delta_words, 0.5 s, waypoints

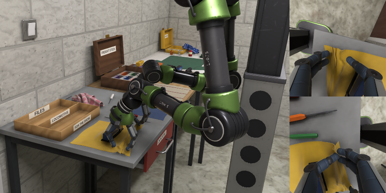R 2 532 1202, 10 99 -4, 91 -10 -39, 0, tips 0 -5 142, 12 7 144, -12 6 144. L -60 550 1025, 2 100 0, -98 2 22, 42, tips 0 30 145, 12 -28 147, -12 -29 147. Base. Camera 1381, 2 33 94, 100 -5 0

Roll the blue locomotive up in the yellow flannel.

R right 0t500506497i500495498m500494498 L down 10 tipaway 0 open 1t500500500i500499499m500500500 B500500500
